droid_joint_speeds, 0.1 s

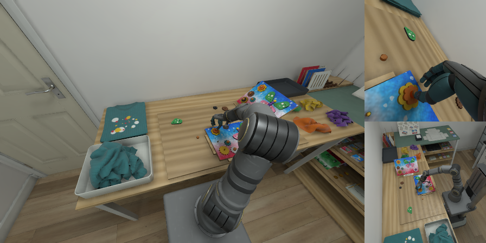R joints 51 13 14 113 44 41 -88, 440 -178 76, 0 0 -100, 95 32 0, 21, tips 13 22 105, 18 56 105, 3 57 106. Torso joints 451. Base. Camera 17 138 624, 67 -17 -72, -25 -97 0

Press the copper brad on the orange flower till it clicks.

[-0.04, 0.08, 0.01, -0.08, -0.03, -0.03, 0.06, 0.73, 0.000, 0.000, 0.000, 0.000, 0.000, 0.000, 0.000, 0.000, 0.000, 0.000, 0.000, 0.000, 0.00]
